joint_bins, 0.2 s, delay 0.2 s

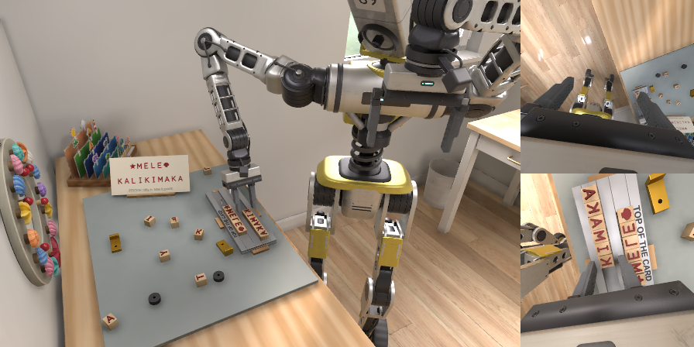R joints 56 120 -121 141 -138 23 4, 137 -356 60, 25 17 -95, 57 -82 0, 38. L joints 136 0 -113 59 -40 98 -127, 442 -14 475, 0 0 -100, 0 -100 0, 110. Torso joints 485. Base. Camera 1026 -171 766, -83 -13 -54, -16 99 0

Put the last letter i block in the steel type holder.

150 136 126 120 137 143 166 95 128 128 128 128 128 128 128 255 128 128 128 128
